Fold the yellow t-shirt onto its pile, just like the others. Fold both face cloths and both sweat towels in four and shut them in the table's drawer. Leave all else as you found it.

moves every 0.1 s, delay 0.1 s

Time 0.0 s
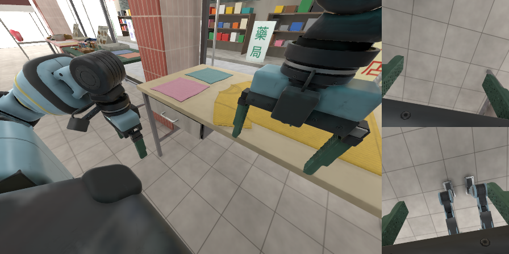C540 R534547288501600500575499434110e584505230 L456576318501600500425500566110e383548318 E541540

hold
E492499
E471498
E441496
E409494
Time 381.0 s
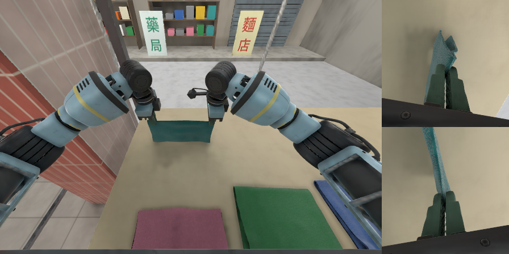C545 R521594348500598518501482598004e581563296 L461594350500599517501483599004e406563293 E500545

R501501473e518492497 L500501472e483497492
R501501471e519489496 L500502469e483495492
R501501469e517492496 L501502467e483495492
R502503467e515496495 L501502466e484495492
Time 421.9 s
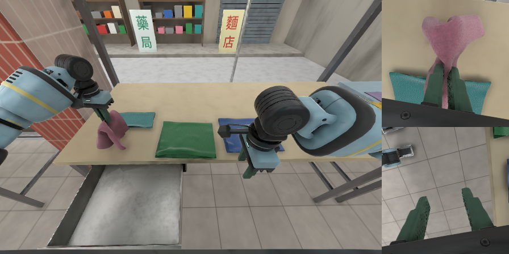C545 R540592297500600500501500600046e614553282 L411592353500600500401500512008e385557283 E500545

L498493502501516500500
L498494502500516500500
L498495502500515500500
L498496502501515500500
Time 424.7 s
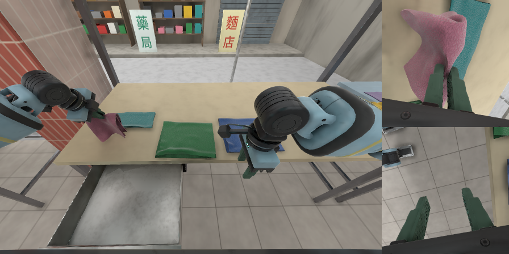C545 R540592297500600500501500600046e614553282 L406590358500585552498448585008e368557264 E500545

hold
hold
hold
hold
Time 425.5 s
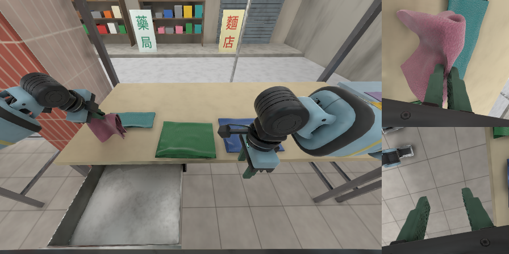C545 R540592297500600500501500600046e614553282 L405590358501585553500447585008e367558262 E500545

L500500500
hold
hold
hold
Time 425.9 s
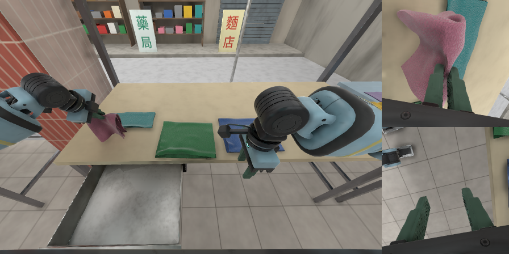C545 R540592297500600500501500600046e614553282 L405590358500584554501446584008e367558263 E500545

hold
hold
hold
hold
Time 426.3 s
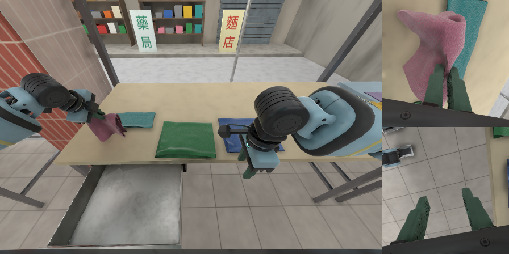C545 R540592297500600500501500600046e614553282 L405590358500584554500446584008e367558262 E500545

hold
hold
hold
hold
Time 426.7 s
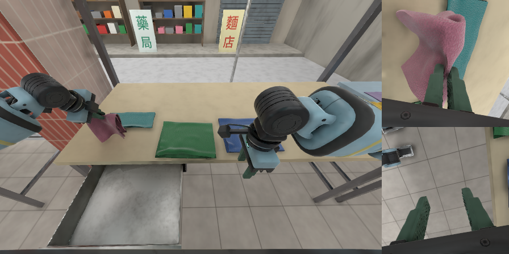C545 R540592297500600500501500600046e614553282 L405590358500584554500446584008e367558262 E500545

hold
hold
hold
hold
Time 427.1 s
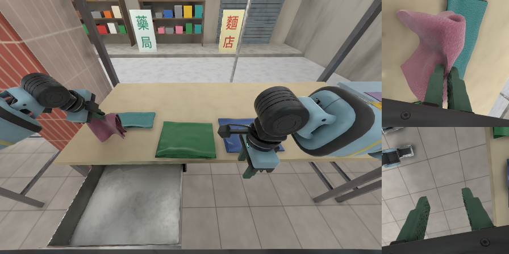C545 R540592297500600500501500600046e614553282 L405590358500584554500446584008e367558262 E500545

hold
L500503499
L500507498501500500500
L500512496502500500500
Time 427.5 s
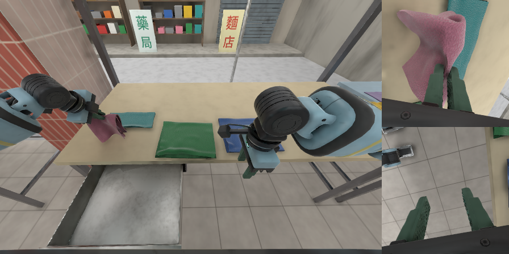C545 R540592297500600500501500600046e614553282 L405591357500584554500446584008e367558262 E500545

L500514495503500501500
L500515494503500501500
L499514492503500500500
L500513491503500500500
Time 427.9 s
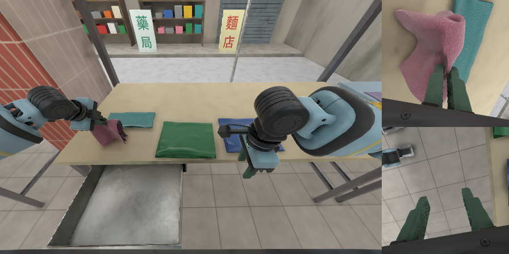C545 R540592297500600500501500600046e614553282 L405597355500582557500443582008e366560259 E500545

L500512490504500500500
L500512489504500500500e493498487
L500512488503500500500
L500512489503500500500
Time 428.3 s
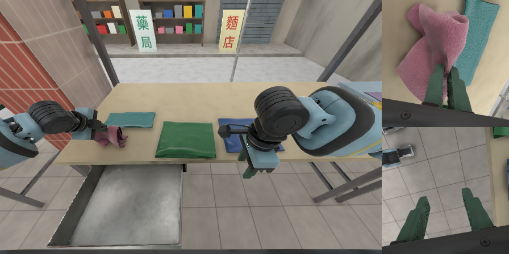C545 R540592297500600500501500600046e614553282 L405603350500579561500439579008e362560252 E500545

L500513489503500500500
L500513489503500500500
L500513489503500500500
L500512490
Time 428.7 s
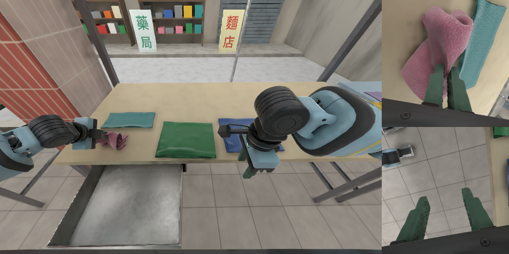C545 R540592297500600500501500600046e614553282 L405609345500577564500436577008e360560248 E500545

L500512490502500500500
L499512489503500500500
L500512489503500500500
L500512489503500500500
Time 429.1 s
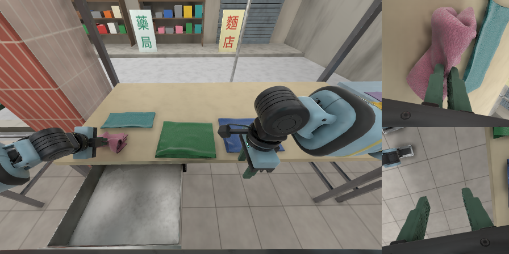C545 R540592297500600500501500600046e614553282 L405614340500575566500434575008e359561243 E500545

L500512489503500500500
L500512488503500500500
L500511488
L500511488502500500500
